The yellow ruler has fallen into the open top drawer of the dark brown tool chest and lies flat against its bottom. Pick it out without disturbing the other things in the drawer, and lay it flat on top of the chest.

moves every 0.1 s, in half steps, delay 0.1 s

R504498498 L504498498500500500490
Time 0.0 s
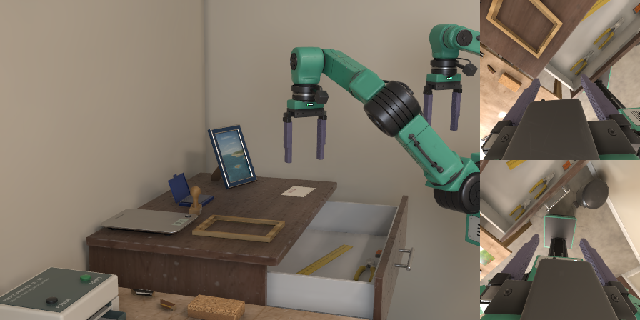C512 R630567680500600500589500546080e700532677 L539581650500600500589500546080e578541591

L513508512502506504500
L527524530505516507489
L541538546506524510500e490512491
L548548558508528514490e482518494
L548556565509530516500
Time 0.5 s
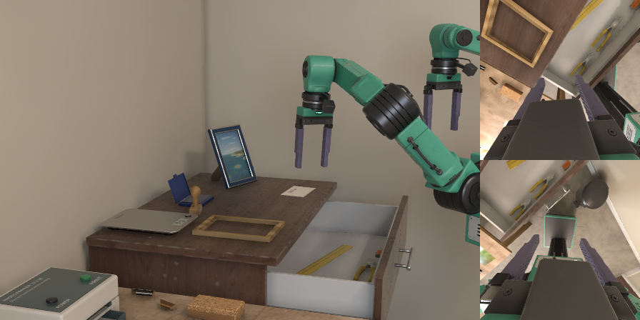C512 R630567680500600500589500546080e700532677 L545587658494600503594504534051e578542589

L546560563507532517490
L542566561507532517500
L538568560507532517490
L532572558505532517500e485510532
L530576557505532517490e480514536
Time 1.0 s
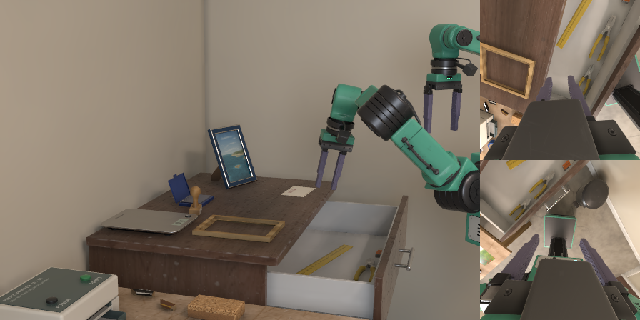C512 R630567680500600500589500546080e700532677 L556605675481597512598519506030e576543593

L522580554504532520500e484514541
R502500499 L514584550504530520480e480522545
L508586546502530521500e471536546
L500588543502530521500e475536549
L494590537502530521500e476542547
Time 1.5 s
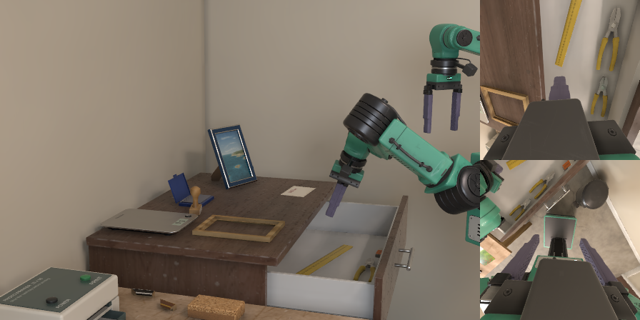C512 R630567680500600500589500546080e699532677 L560628689468592520591536478000e570549605

L487592531500530522500e478546546
L483588527498528522500e487542547
L479582522498526522500
L478570515501522519500
L480556508502514514500
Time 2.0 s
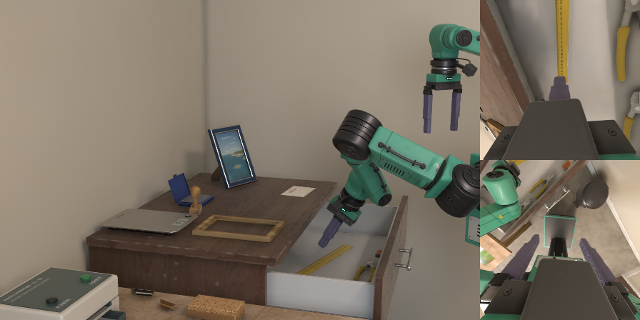C512 R630567680500600500589500546080e699532677 L557650696458586528575550458000e566559618

L484536504502506510500
L492514501
hold
hold
hold
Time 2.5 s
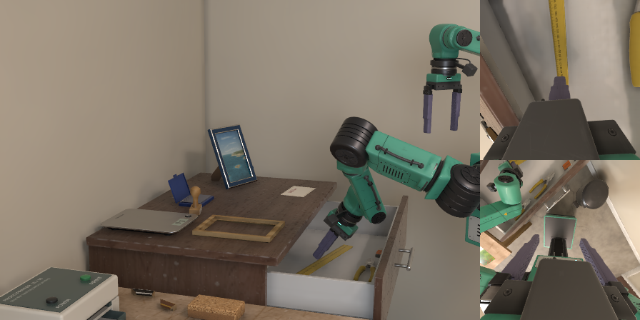C512 R630567680500600500589500546080e699532677 L553658698453583531569556454000e565564622

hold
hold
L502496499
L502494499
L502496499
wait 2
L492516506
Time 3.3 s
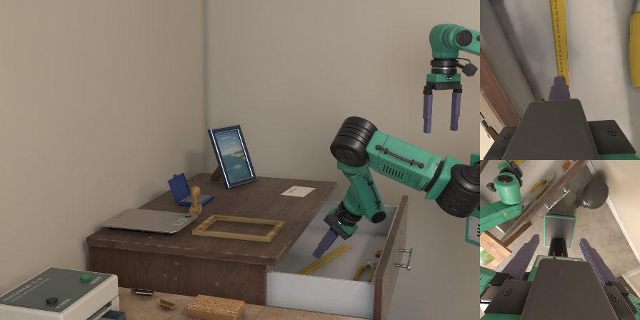C512 R630567680500600500589500546080e699532677 L553658698453583531569556454000e565564622

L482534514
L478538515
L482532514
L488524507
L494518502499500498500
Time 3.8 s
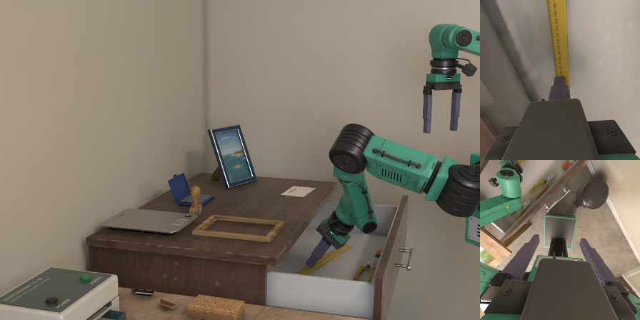C512 R630567680500600500589500546080e699532677 L548667701453583531569556454000e565568626

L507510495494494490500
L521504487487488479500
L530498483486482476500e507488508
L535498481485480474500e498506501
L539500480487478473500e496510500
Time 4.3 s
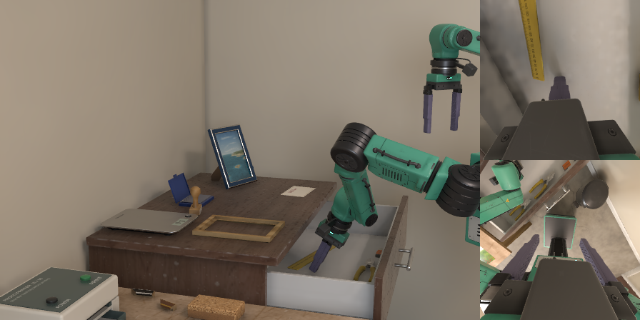C512 R630567680500600500589500546080e699532677 L552669699464591519581541457000e567568629

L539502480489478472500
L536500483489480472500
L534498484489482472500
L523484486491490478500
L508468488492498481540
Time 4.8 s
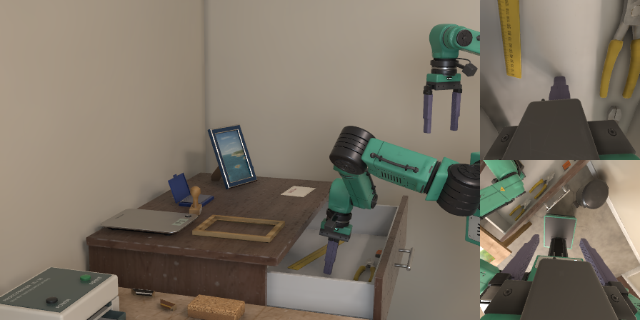C512 R630567680500600500589500546080e700531677 L561669695485599505594516469000e566570629

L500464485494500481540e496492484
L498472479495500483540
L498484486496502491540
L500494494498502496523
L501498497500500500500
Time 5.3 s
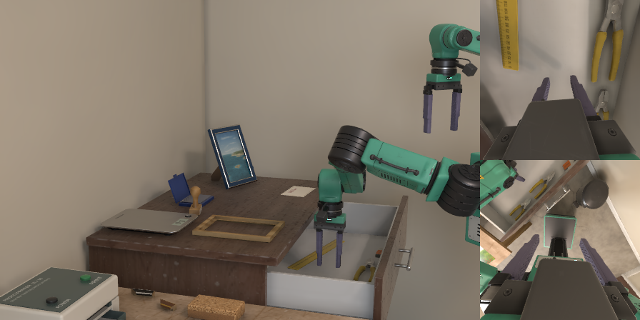C512 R630567680500600500589500546080e700532677 L561663691500600500595500469040e564568624

hold
hold
hold
L493500505509504511486
L487502512517506521472
L486502514521508524500
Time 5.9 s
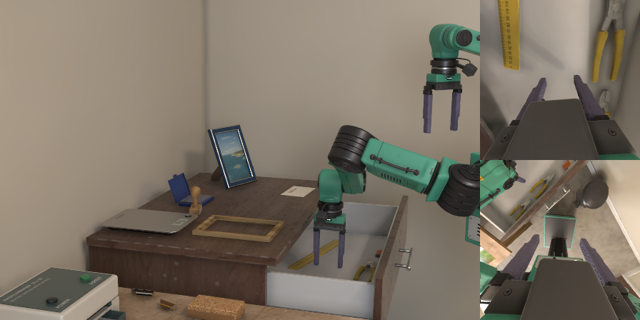C512 R630567680500600500589500546080e700532677 L560663691497600503595504468054e564568623

L485502517523510525460
L482502520523510525474
L479502522522508523500
L477504522522508523500
L476504525522510523500
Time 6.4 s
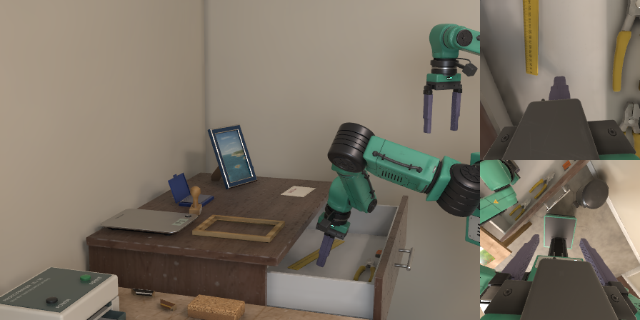C512 R630567680500600500589500546080e700532677 L555664696476594524588531465000e563567620

L475502528523510525500
L473500528523510525500e493526499
L472500531523510525500e495524504
L472500533523510525500e497524510
L471500534523510525500e505512522
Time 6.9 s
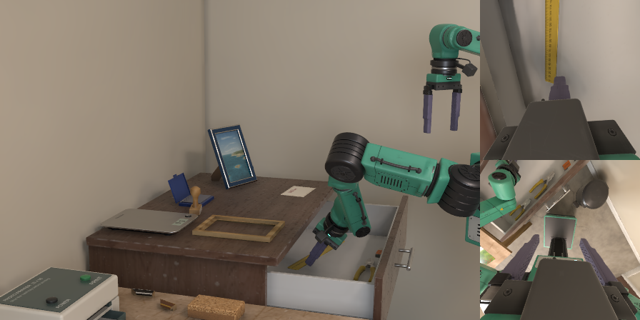C512 R630567680500600500589500546080e700532677 L548665704459580545575557467000e561573619

L472500533522510521500e514498540
L484506524514506514500e518492544
L494512511e518492538
L497508503e512496523
hold
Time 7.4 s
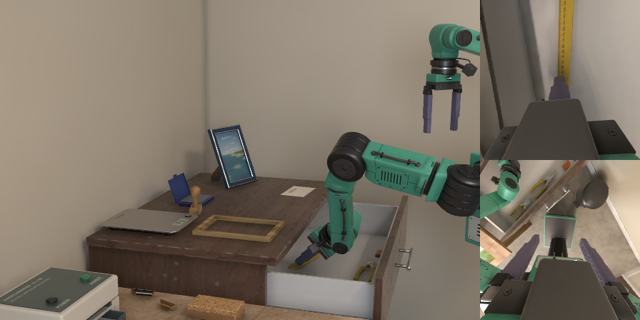C512 R630567680500600500589500546080e700532677 L542667711451565558563572472000e565573628

hold
hold
L501502497
L505502496497498499500
L513504484490492491500e506486504
L525504472480486482500e507478501
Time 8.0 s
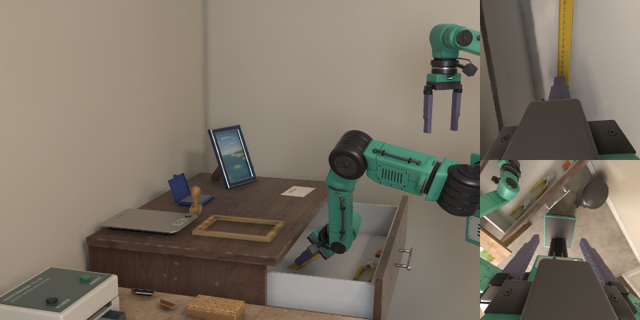C512 R630567680500600500589500546080e699532677 L542668711451565558563572472000e565572629

L536504461476482478500e512470504
L541504457475482476500e516466507
L542504455473484476500e516470507
L544504454473484476500e510480503
L544504454473484476500e507486501
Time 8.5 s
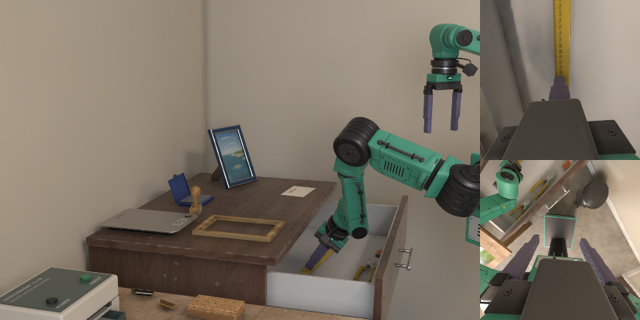C512 R630567680500600500589500546080e699532677 L549668703457582539578555470000e568564630

L542504455473486476500e505490502
L541504457474488478500e500500500
L537502463474490478500e495510498
L524488475479494474500e486516486
L513472490485498469540e481516475
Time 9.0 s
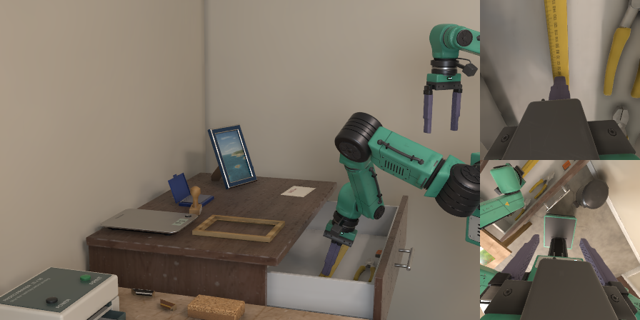C512 R630567680500600500589500546080e699532677 L559669692472595513591530470000e569563629

L504466498489498468540e483518481
L502472499490500471540
L502482499495500483540
L504492498498500494540
L503496501500500500529
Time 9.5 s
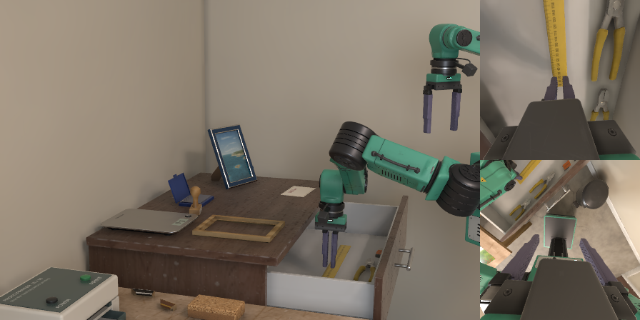C512 R630567680500600500589500546080e700532677 L561663690498600500595502470010e565566624

L503498501500500500500
hold
hold
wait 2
L503498497
hold
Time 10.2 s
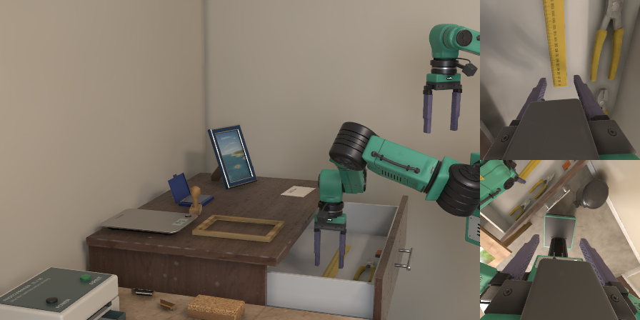C512 R630567680500600500589500546080e700532677 L562663690500600500595500470054e565567625

hold
hold
L503520501500502500500
L501540502
L500538500500502500500
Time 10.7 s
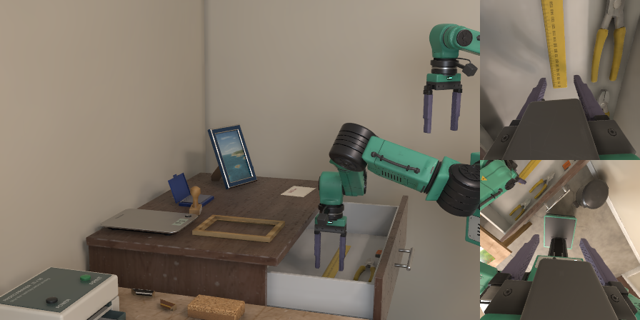C512 R630567680500600500589500546080e700532677 L562666690500600499595500469054e565567625

L500524500
hold
L501500497
hold
hold
L501502497
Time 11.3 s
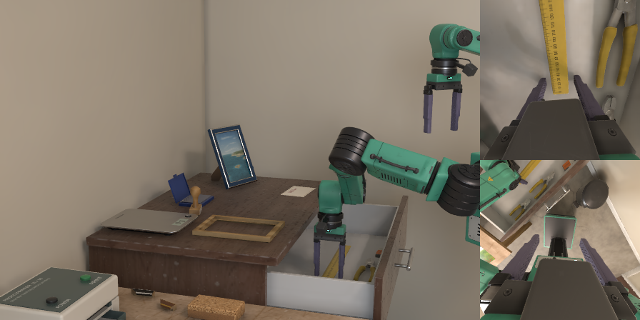C512 R630567680500600500589500546080e700531677 L561670690500600500595500469054e565570627

L502504499
hold
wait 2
L501504497500500500476
hold
hold
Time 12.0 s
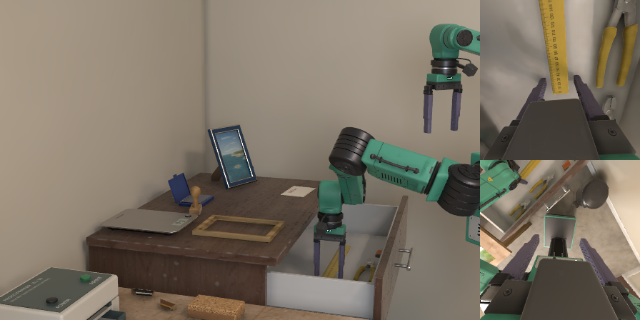C512 R630567680500600500589500546080e700532677 L561670690500600500595500469054e565570627

hold
hold
L502504499500500500493
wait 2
L504494498
L504474498
L506448498
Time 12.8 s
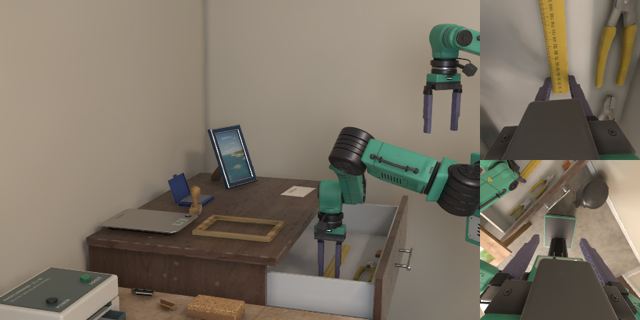C512 R630567680500600500589500546080e700532677 L562670690500600500595500469033e565570627

L508428494500502500500
L510414494
L510404494
L504398494498498501500
L497398497498494501500
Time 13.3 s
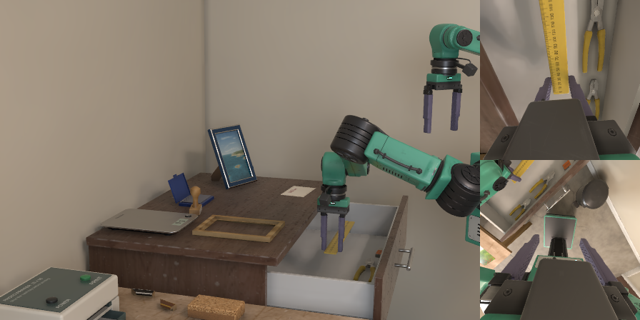C512 R630567680500600500589500546080e700532677 L563648689500600500595500468033e565562620

L487400501500490500500
L474402504500482500500
L459414506498476501500
L449432512498470501500
L440454516500466500500
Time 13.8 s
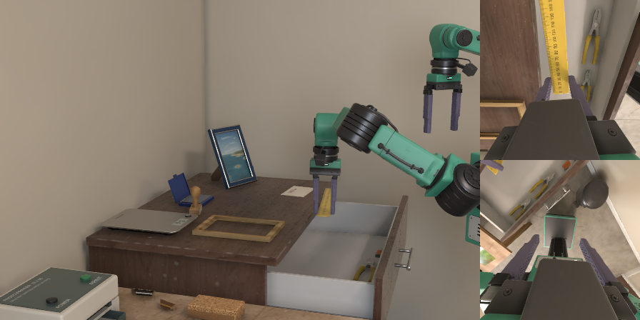C512 R630567680500600500589500546080e700532677 L556623690500600500599500483033e568555616

L436474518501466502500
L436494518501466502500
L436510518501468502500
L446522516501476502500
L458530513501484502500
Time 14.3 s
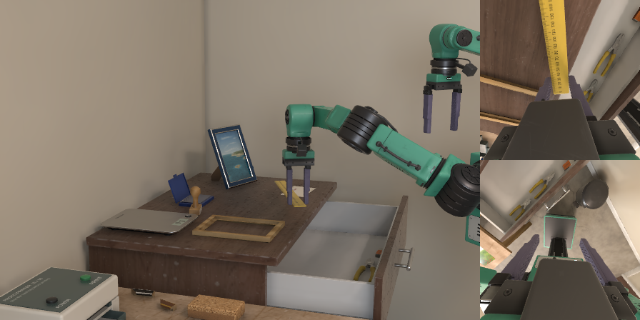C512 R630567680500600500589500546080e700531677 L540620694501600499599499512033e570558627

L473526507501490502500
hold
hold
L503498497501500502500
hold
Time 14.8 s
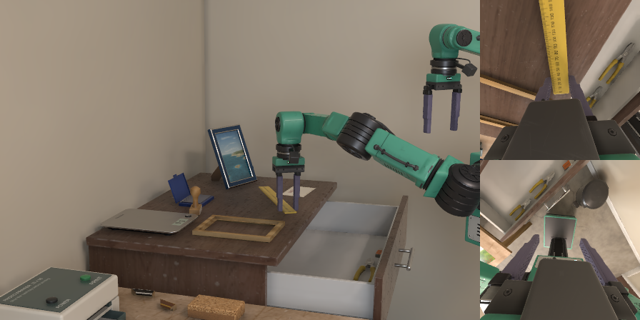C512 R630567680500600500589500546080e700531677 L533625696500600499598500520033e571562632

L502498499
L503506501
L504522500
L504530498
L501526497
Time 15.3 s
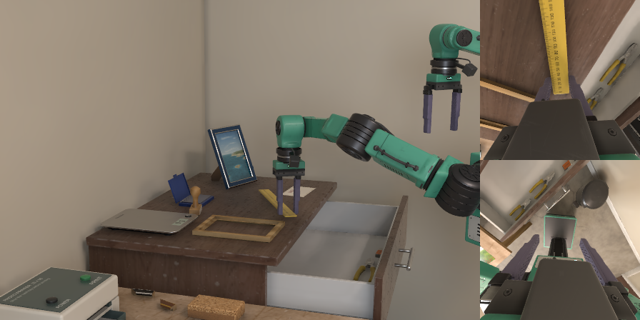C512 R630567680500600500589500546080e700531677 L533628696500600499598500520033e570563632

L501516497
hold
L504502498
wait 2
L504502498500500500519
hold
